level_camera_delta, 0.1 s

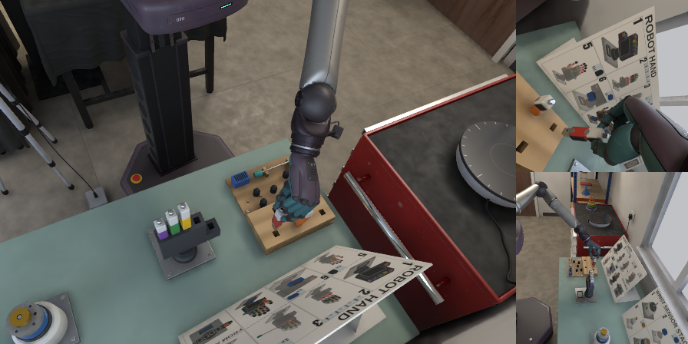R 126 689 345, -49 83 -25, 44 0 -90, 6, tips 15 31 124, 16 62 126, 7 43 67, -10 40 59, -21 40 53. Base. Camera 839, 9 84 54, 99 -11 0

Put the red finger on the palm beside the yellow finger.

R465450494500499500494t502516495i502484495m500500498r500501498l500500499 B500500500
